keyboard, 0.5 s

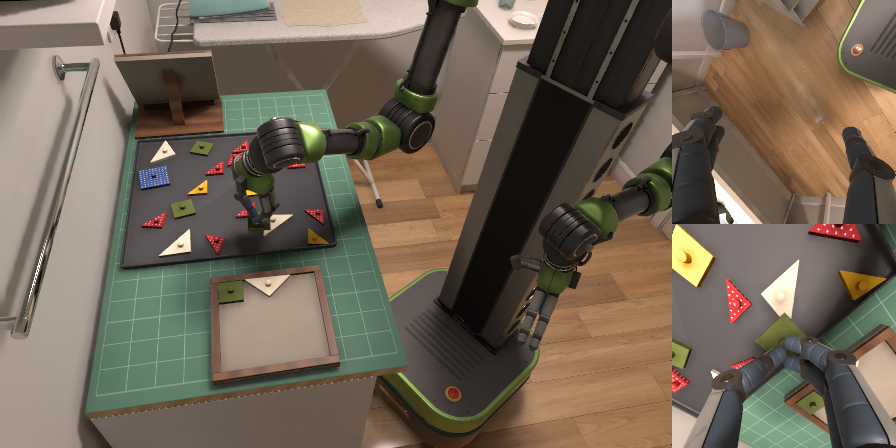R -136 787 758, -1 100 1, 87 1 -50, 0, tips 0 -6 144, 12 8 147, -12 6 145. L 439 849 538, -12 90 -42, 55 41 73, 126, tips 0 75 145, 12 -74 147, -12 -74 147. Base. Camera 870, 3 73 68, 100 -5 0

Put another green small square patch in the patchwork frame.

R> d68 f9 s92 q2
